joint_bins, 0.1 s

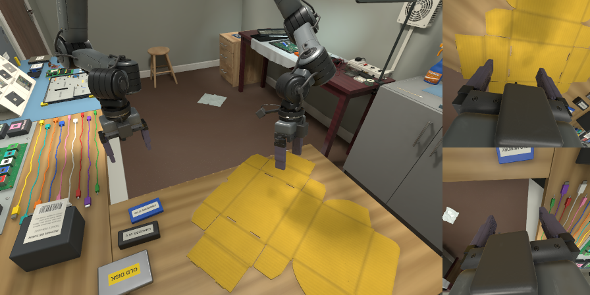R joints -25 17 -13 123 61 -100 -42, 259 -295 990, 0 0 -100, 0 -100 0, 94. L joints 36 21 -53 79 -64 -54 129, 509 103 966, 25 -5 -97, 29 -95 13, 94. Torso joints 658. Base. Camera 847 -343 1437, -66 40 -64, 53 85 0

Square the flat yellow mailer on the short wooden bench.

128 128 128 128 128 128 128 255 130 130 126 127 125 131 133 255 128 128 128 128
